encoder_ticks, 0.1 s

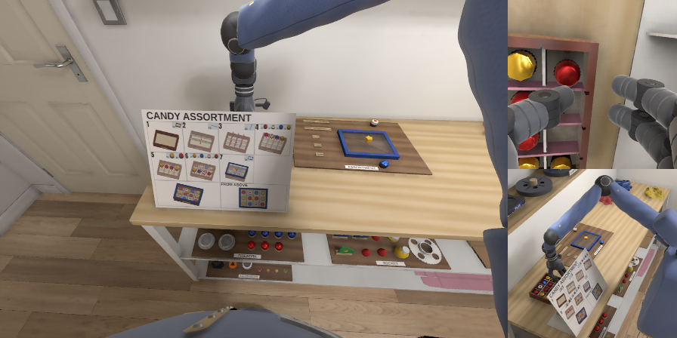R joints 117 6 -119 96 -64 35 -8, 699 103 68, -19 -2 -98, -98 -11 19, 33, tips 0 -29 177, 15 27 178, -15 27 179. Torso joints 521. Base. Camera 135 7 555, 66 8 -75, 11 -99 0
3378,2116,696,3135,1325,2442,1954,33,0,-29,177,15,27,178,-15,27,179,521,0,0,2048

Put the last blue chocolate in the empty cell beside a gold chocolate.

3371,2111,698,3129,1319,2461,1952,33,0,-29,177,15,27,178,-15,27,178,521,0,0,2048
